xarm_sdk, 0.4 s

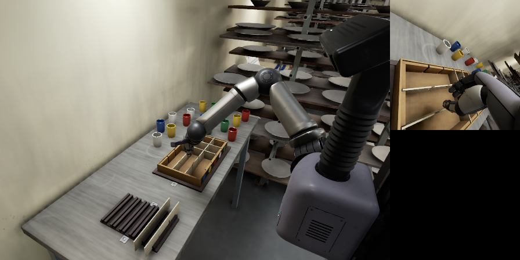R 532 -222 110, 4 -6 -100, 62 -78 7, 17, tips 12 25 105, 18 54 105, 3 54 105, -10 54 102. Base. Camera 150 493 696, 38 -77 -50, -89 -46 4
arm.set_servo_cartesian([532.4, -221.9, 110.2, 175.9, 0.6, 38.4])
arm.set_gripper_position(178)
arm.move_thumb(12.4, 24.6, 104.7)
arm.move_index(17.7, 54.0, 105.4)
arm.move_middle(3.5, 54.2, 105.2)
arm.move_ring(-10.5, 54.4, 101.8)
base.move(0.0, 0.0, 0.0)

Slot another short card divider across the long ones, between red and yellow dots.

arm.set_servo_cartesian([521.0, -132.2, 109.9, 177.1, 1.0, 57.3])
arm.set_gripper_position(176)
arm.move_thumb(12.3, 24.5, 104.7)
arm.move_index(17.8, 54.0, 105.4)
arm.move_middle(3.2, 53.7, 105.4)
arm.move_ring(-10.4, 54.6, 101.9)
base.move(-0.1, -0.2, 0.0)
